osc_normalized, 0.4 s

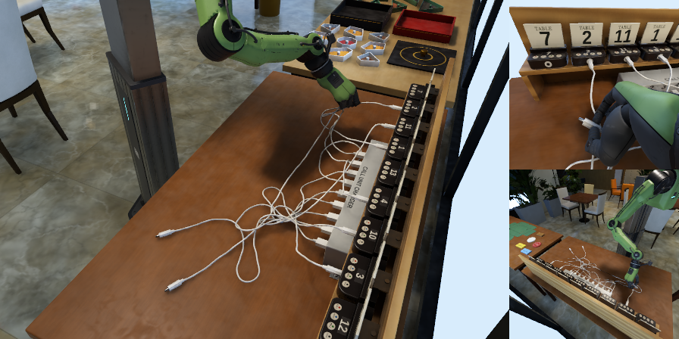R 393 -447 896, 47 16 -87, 11 -99 -12, 0, tips 17 36 106, 19 56 108, 6 45 63, -10 43 56. Base. Camera -400 -1205 1536, 40 65 -65, 86 -52 1

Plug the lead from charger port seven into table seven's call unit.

[0.198, -0.018, 0.067, 0.105, 0.038, -0.451, 1.00, 0.000, 0.000, 0.000, 0.000, 0.000, 0.000, 0.000, 0.000, 0.000, 0.000, 0.000, 0.000, 0.000, 0.000, 0.000]
